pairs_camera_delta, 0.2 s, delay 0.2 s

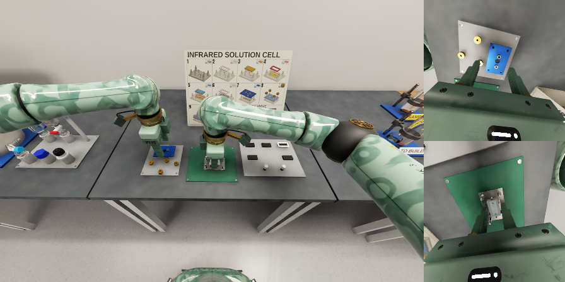R 9 68 516, -1 66 75, -1 75 -66, 28. L -174 16 523, 1 65 76, 2 -76 65, 62. Base. Head 1 49. Camera 461, 0 -66 -75

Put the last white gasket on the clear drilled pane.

R: position x=+34 y=-26 z=-13 rotation rx=+0.1 ry=-0.1 rz=+0.0 grip=+5 | L: position x=+0 y=+0 z=+0 | base forward=+0 left=+0 turn_left=+0.0
